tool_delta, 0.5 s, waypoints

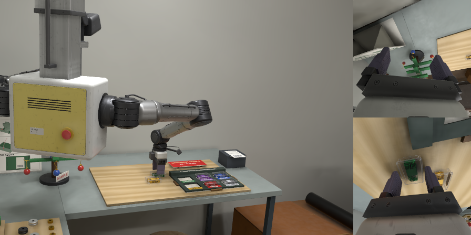R -46 687 1860, 0 100 -1, 36 -1 -93, 55. L -589 408 2006, 0 100 0, 99 0 -14, 94. Base. Camera 1493, 1 22 98, 100 -7 0

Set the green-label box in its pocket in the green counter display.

R500500512500500500493 L500500500 B500500500
